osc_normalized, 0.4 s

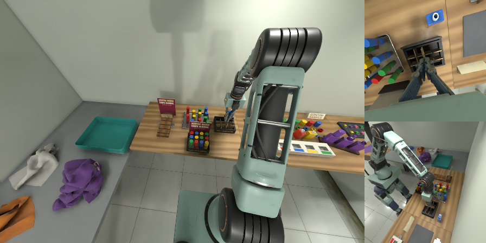R 559 -86 92, -1 -1 -100, 2 -100 1, 2. Base. Camera -3 144 680, 65 7 -76, 11 -99 0

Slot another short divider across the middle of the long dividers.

[0.000, 0.001, -0.067, -0.007, 0.000, 0.000, 1.00, 0.000, 0.000, 0.000]
